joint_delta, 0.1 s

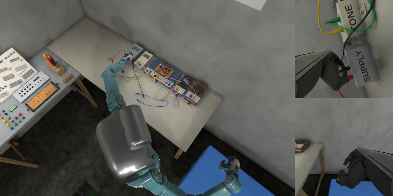R joints 38 48 -1 96 72 -84 21, 521 -350 261, -1 50 -86, 100 2 0, 9, tips 17 30 107, 18 64 108, 6 43 74. L joints 36 80 -86 49 -59 -29 115, 349 858 89, 12 89 -43, -99 8 -12, 0, tips 16 -37 106, 18 -56 108, 7 -45 63. Torso joints 375. Base. Camera 36 -300 1527, 17 41 -90, 89 -45 -3

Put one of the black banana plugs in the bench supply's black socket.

R503499497503497498504500t500500500i500500500m500500500 L492471496460473504538501t506475482i506525478m500500500 B500500500
